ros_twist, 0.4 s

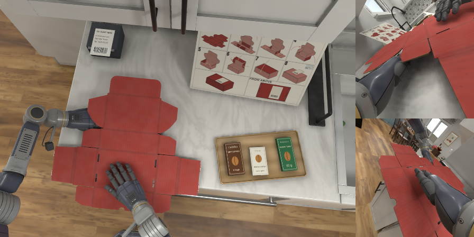R 431 -13 901, 18 18 -97, 71 66 25, 29, tips 55 104 75, 27 143 97, 4 153 102, -18 145 97, -40 123 85. L 657 139 873, 7 -31 -95, -21 92 -32, 29, tips 55 -104 74, 27 -143 97, 4 -153 102, -18 -145 98, -40 -123 85. Base. Camera 381 -194 1990, 30 3 -95, 11 -99 1

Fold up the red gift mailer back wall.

right_twist: {linear: {x: 0.030, y: 0.023, z: -0.097}, angular: {x: 0.00, y: 0.00, z: -0.10}}
right_gripper: {position: 0.029}
right_thumb: {thumb_x: 0.000, thumb_y: 0.000, thumb_z: 0.000}
right_index: {index_x: 0.000, index_y: 0.000, index_z: 0.000}
right_middle: {middle_x: -0.001, middle_y: 0.003, middle_z: -0.003}
right_ring: {ring_x: 0.000, ring_y: 0.000, ring_z: 0.000}
right_little: {little_x: 0.000, little_y: -0.002, little_z: 0.001}
left_twist: {linear: {x: -0.006, y: -0.001, z: 0.014}, angular: {x: 0.00, y: -0.01, z: -0.02}}
left_gripper: {position: 0.029}
left_thumb: {thumb_x: -0.003, thumb_y: -0.001, thumb_z: 0.000}
left_index: {index_x: 0.000, index_y: 0.000, index_z: 0.000}
left_middle: {middle_x: 0.000, middle_y: 0.000, middle_z: 0.000}
left_ring: {ring_x: 0.000, ring_y: 0.000, ring_z: 0.000}
left_little: {little_x: 0.000, little_y: 0.000, little_z: 0.000}
cmd_vel: {linear: {x: 0.000, y: 0.000}, angular: {z: 0.000}}
